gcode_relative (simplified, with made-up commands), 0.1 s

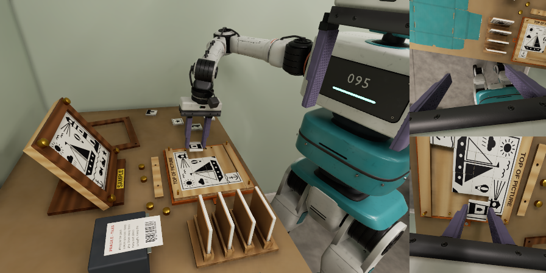R 357 -342 921, 8 -3 -100, 95 -29 9, 47. L 358 105 1237, 0 0 -100, 0 -100 0, 128. Base. Camera 708 259 1391, -46 -71 -53, -85 52 5

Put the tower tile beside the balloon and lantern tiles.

T1 G91 G1 X0.5 Y0.5 Z-0.6 A0.0 B0.0 C0.0 S37.2
